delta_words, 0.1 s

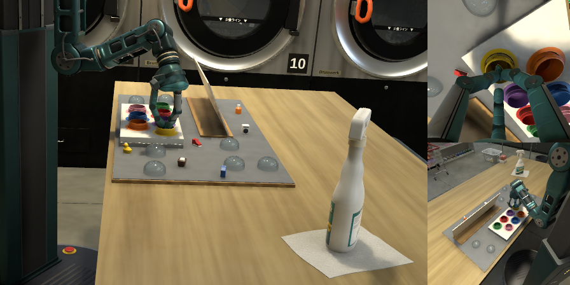R -88 490 1664, 0 100 0, -60 0 80, 18, tips 0 -8 153, 11 7 154, -26 15 152. Base. Camera 560, 2 31 95, 100 -8 0

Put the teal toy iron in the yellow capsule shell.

R right 0 close 1t500500500i500500500m500501500 B500500500
